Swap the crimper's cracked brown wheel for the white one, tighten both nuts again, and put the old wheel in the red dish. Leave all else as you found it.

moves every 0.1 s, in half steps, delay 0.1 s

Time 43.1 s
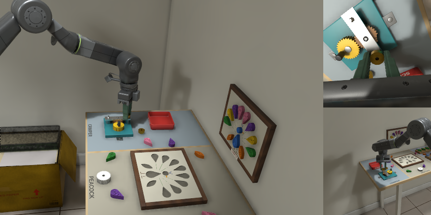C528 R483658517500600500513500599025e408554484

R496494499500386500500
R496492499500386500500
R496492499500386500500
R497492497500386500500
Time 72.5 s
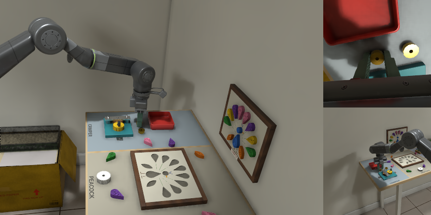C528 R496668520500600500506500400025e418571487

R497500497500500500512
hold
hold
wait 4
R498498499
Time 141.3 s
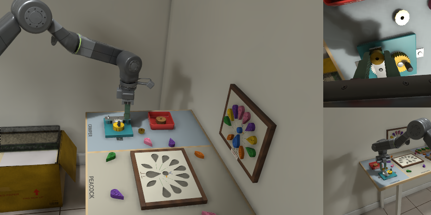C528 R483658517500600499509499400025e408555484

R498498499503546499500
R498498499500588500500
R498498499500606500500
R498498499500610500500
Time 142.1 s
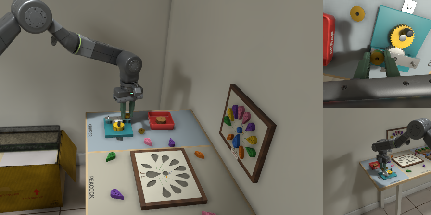C528 R483658517500600499411499455025e408555484

R498498499500610500500
R498498499500610500500
R498498499500610500500
R498498499500610500500
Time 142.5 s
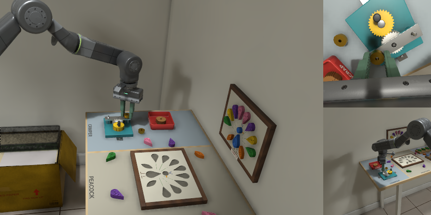C528 R483658517499600500407500537025e408555484

R498498499500610500500
R498498499500610500500
R498498499500610500500
R498498499500610500500
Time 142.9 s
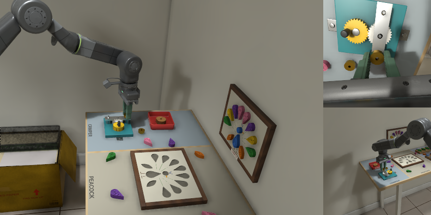C528 R483658517499600500466500594025e408555484

R498498499500608500500
R498498499500608500500
R498498499500610500500
R498498499500610500500
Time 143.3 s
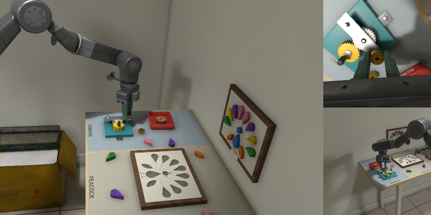C528 R483658517500600501547500588025e408555484

R498498499500610500500
R498498499500604500500
R499498497500566500500
R499498497500524500500
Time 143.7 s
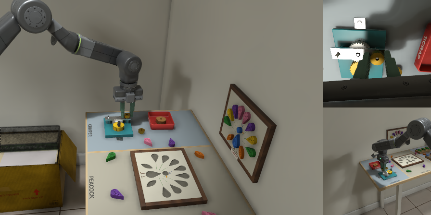C528 R482658517500600500596500527026e408555484

hold
hold
R499498497500500500514
hold
hold
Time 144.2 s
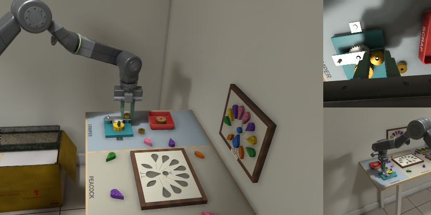C528 R483658517500600500599500517026e408555484

hold
hold
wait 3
R499476497500500500503
R501456496500494500500
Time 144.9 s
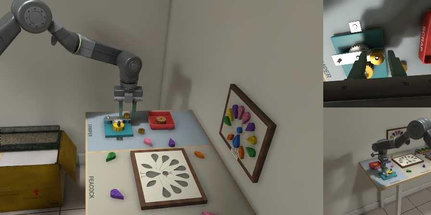C528 R483658517500600500599500517040e408555484

R506462494501456498500
R510482489500416500500
R513492487500396500500
R515496486500388500500
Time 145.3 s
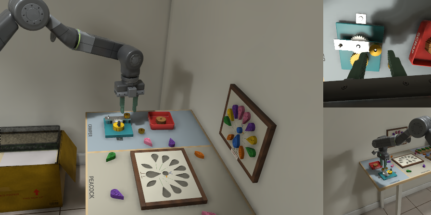C528 R484652516500600500588500548040e408552482

R516498484500386500500
R518498485500386500500
R517498487500386500500
R515498486500388500500
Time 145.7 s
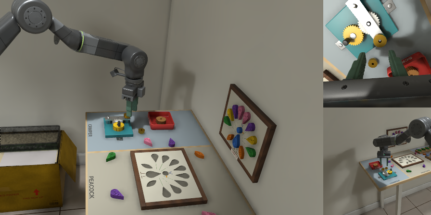C528 R488651513500600500520500598043e410554481

R516498484500388500500
R516498484500386500500
R518498485500386500500
R518498485500386500500
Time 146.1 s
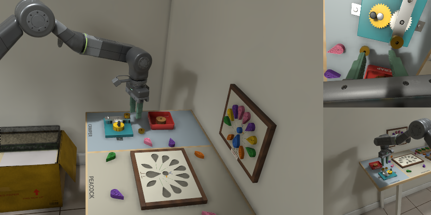C528 R492652510499600500438500579043e412556479

R516498484500386500500
R516500484501388498500
R518510485501396498500
R518522485500408500500
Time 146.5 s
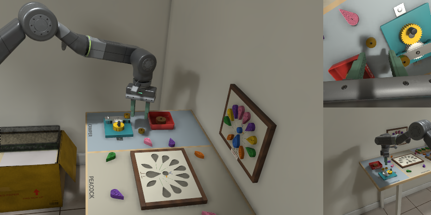C528 R496652507500600500400500503043e415559478

R510538491500444500500
R502546494
R499530497
hold
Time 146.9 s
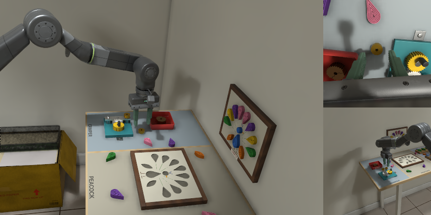C528 R499660505500600500408500460043e418564478

hold
R498496499500500500500
R498498499
R499502497500502500500
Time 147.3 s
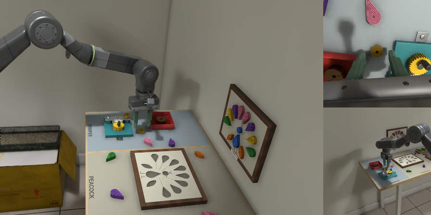C528 R499661505500600500408500461043e419564478

R499514497500516500500
R498528499500528500500
R498530499500520500500
R498524499
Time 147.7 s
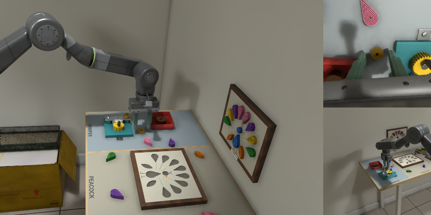C528 R499665505500600499404499471043e420566479

R497512497
hold
R498496499
R498498499500502500470
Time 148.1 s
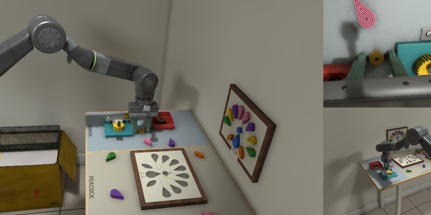C528 R499668505499600499403499474043e420568479

hold
hold
hold
hold
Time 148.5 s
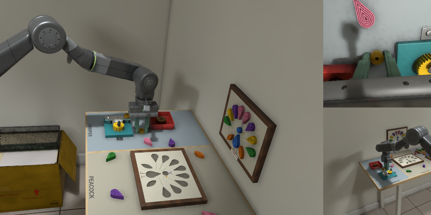C528 R499668505499600499403499475025e420568479

hold
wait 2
R498474499501472498500
R498448499501446498500
R494430498500438500500
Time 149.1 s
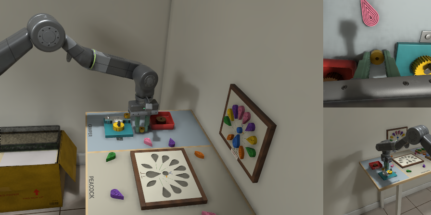C528 R499664505500600500408500461025e420567479

R487428500499438502500
R457446509500438500500
R423472514500438500500
R406488517500438500500
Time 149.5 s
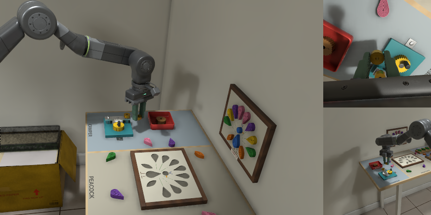C528 R493652506500600500437500423025e414557478

R405496519500438500500
R405498519499438502500
R410500516499438502500
R433508511502438501500
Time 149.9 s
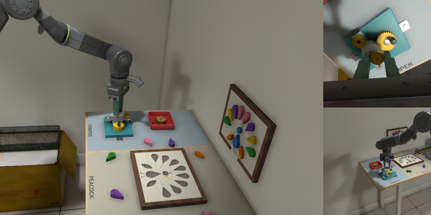C528 R472652511500600499480499402025e401544479

R460514506502442501500
R482510502499464502500
R494502500500488500500
hold
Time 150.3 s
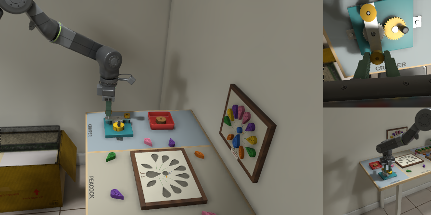C528 R464654512500600499514499401025e397541480

hold
R498500499
R498504499
R498506499
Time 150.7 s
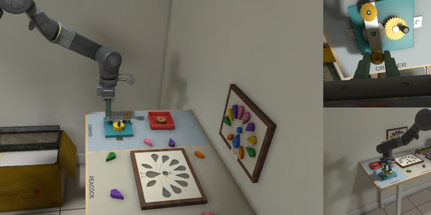C528 R464655512500600500514500401025e397541480

R499506497
R499506497
R499506497
R498506499
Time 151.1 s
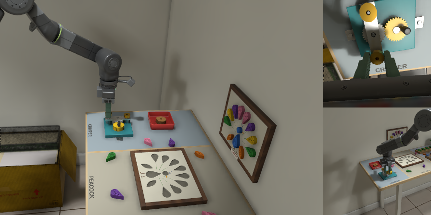C528 R464656512500600500514500401025e397541480

R498506499
hold
R498500499
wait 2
R498500499502548501500
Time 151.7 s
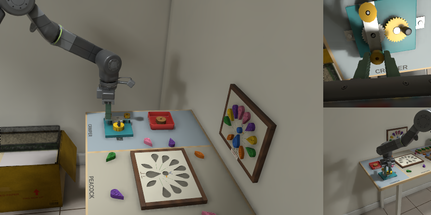C528 R464657512500600500514500401025e398542481

R498500499502598501500
R498500499500612500500
R498500499500614500500
R498500499500614500500
